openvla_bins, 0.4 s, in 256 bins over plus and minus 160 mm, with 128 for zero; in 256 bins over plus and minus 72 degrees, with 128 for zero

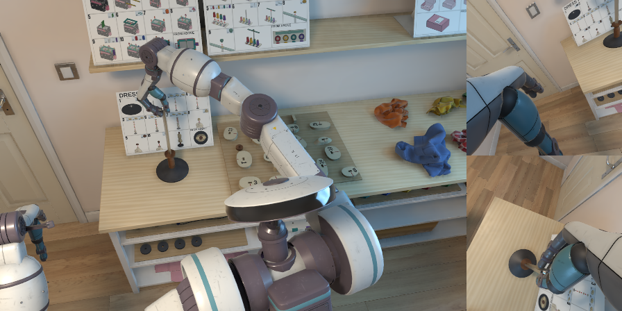R -282 -178 1528, 45 63 63, -89 26 38, 10, tips 21 39 154, 30 71 155, 6 70 155. L -592 248 1191, -1 68 73, 38 68 -63, 119, tips 22 14 152, 30 -130 154, 6 -130 154. Base. Camera 2150, 1 -68 -73

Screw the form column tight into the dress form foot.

131 127 128 128 175 178 0 129 139 125 128 124 126 128 126 126 128 128 128 128 128 128 255 128 128 128 128 128 128 128 128 128 128 128 128
